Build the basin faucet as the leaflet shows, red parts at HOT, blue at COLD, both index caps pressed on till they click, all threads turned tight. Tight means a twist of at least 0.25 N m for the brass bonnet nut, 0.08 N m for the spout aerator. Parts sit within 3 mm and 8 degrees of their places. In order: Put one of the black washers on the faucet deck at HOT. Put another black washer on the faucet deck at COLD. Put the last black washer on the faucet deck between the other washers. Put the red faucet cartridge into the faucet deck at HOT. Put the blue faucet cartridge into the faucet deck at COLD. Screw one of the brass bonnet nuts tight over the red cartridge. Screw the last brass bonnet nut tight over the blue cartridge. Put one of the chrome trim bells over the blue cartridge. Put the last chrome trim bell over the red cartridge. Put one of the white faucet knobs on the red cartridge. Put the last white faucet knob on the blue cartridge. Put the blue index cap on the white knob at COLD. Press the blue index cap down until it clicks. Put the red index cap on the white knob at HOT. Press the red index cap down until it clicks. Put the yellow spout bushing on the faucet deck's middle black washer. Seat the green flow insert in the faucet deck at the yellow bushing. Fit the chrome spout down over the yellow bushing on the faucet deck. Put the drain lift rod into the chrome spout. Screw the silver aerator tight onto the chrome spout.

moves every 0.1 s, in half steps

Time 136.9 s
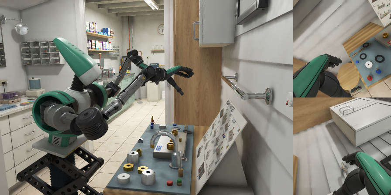C510 R545536535573567512545440566096t515488623i521606624m504606625r487607622l472604602e449559463 L502544648500600499402500520096t515512623i521394624m504394625r487393622l472396602e436558690

R460614385501520584500
R439596388499514577500
R423572390496506569500
R411548389494500558500
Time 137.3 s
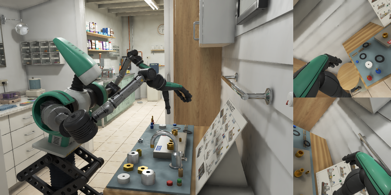C510 R531556512530595507574472561096t515488623i521606624m504606625r487607622l472604602e440559455 L502544648500600499402500520096t515512623i521394624m504394625r487393622l472396602e436559690

R401524387492492546500
R397504390490486535500
R401490398490482524500
R406484411491480518500
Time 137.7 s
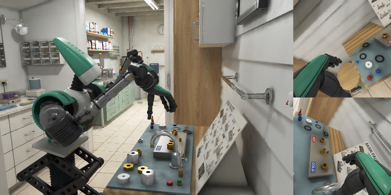C510 R510557491509600504572491569096t515488623i521606624m504606625r487607622l472604602e428559447 L502544648500600499402500520096t515512623i521394624m504394625r487393622l472396602e436559690

R414482425493478512500
R424482437494480510500e454488480
R435486448496482509500
R445486459498486506500
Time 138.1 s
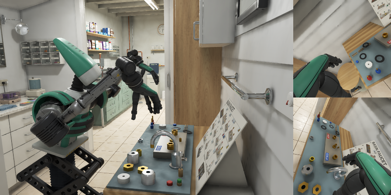C510 R494554479501600501562498578096t515488623i521606624m504606625r487607622l472604602e419557442 L502544648500600499402500520096t515512623i521394624m504394625r487393622l472396602e436559690

R456488470499488504500
R468492479497490503500
R481494488
R491496494
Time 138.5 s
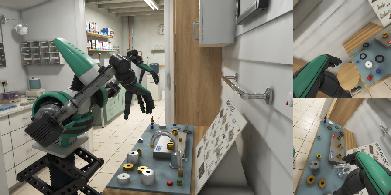C510 R488553475500600500558500582096t515488623i521606624m504606625r487607622l472604602e415557441 L502544648500600499402500520096t515512623i521394624m504394625r487393622l472396602e436558690

hold
R500500500
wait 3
Li499500500m500513500r500505501
Li497500500m500539491r500528499l501515506
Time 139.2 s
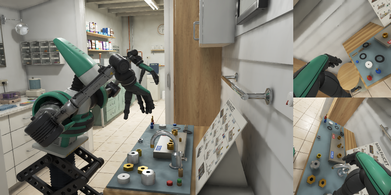C510 R488553475500600500558500582096t515488623i521606624m504606625r487607622l472604602e414557441 L502544648500600499402500520096t515512623i521394624m504397625r487394622l472396602e436559690

Li495500500m501556468r501560478l505546502
Li495500500m502546454r502559452l507563477
Lm502523460r504534448l506547454
Ll504519458
